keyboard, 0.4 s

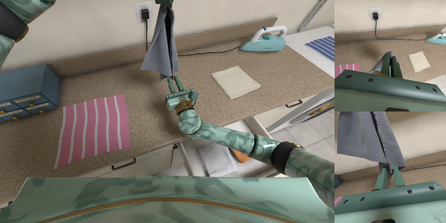R 23 398 402, -30 -15 94, 95 0 30, 19. L -1 138 415, 6 71 70, 100 0 -8, 6. Base. Head 0 58. Camera 1461, 0 85 53, 100 0 0

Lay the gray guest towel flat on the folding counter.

R> a1 r1 w3
